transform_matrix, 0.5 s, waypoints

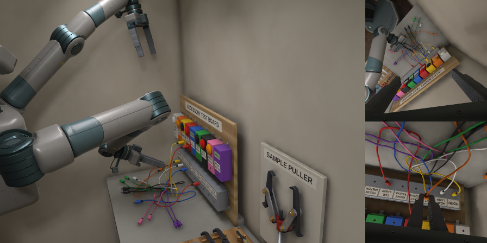R 653 -17 997, 83 -23 -51, 27 96 0, 12. L 698 89 1485, 13 -19 -97, 82 57 0, 128. Base. Camera -49 -1100 1572, 59 76 -28, 78 -62 -6
right matrix: -0.494 0.266 0.828 0.653 0.136 0.964 -0.229 -0.017 -0.859 -0.001 -0.513 0.997; gripper: 0.012
left matrix: -0.558 0.820 0.131 0.698 0.797 0.573 -0.190 0.089 -0.231 -0.001 -0.973 1.485; gripper: 0.128
base: 0.000 0.000 0.000

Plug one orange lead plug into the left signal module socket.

right matrix: -0.486 0.335 0.807 0.702 0.172 0.942 -0.287 -0.065 -0.857 -0.001 -0.516 0.963; gripper: 0.000
left matrix: -0.558 0.820 0.131 0.698 0.798 0.573 -0.188 0.089 -0.230 0.000 -0.973 1.485
